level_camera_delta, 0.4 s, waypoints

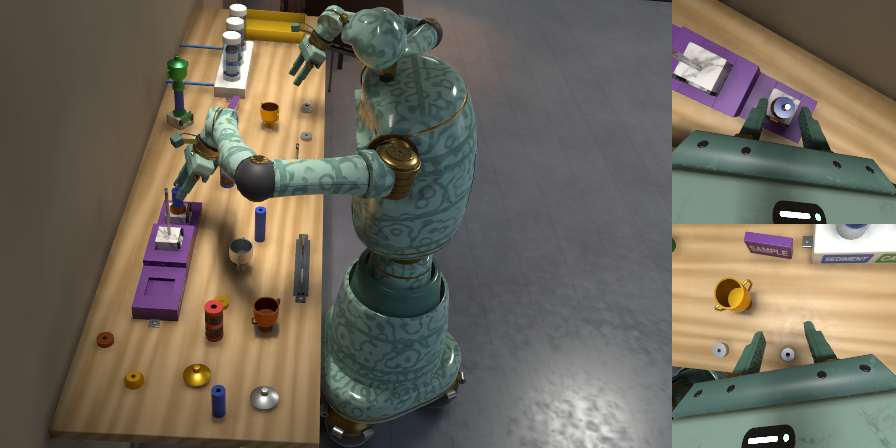R -27 1143 2101, -49 86 -13, -26 0 97, 54. L -287 1147 1494, -49 86 -13, -25 0 97, 44. Base. Camera 1259, 6 63 77, 100 -9 0

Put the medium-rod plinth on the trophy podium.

R501500500 L633462587509484474500 B500500500
